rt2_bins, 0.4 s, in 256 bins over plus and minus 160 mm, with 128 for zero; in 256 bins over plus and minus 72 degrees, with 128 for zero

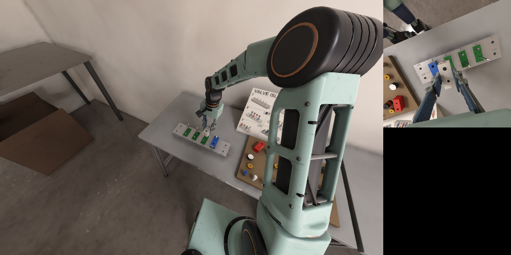R 453 265 132, 0 0 -100, 18 98 0, 31. Base. Head 24 50. Camera -9 166 694, 59 26 -77, 40 -92 0

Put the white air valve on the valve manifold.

0 129 135 119 128 128 135 216 128 128 128 128 128
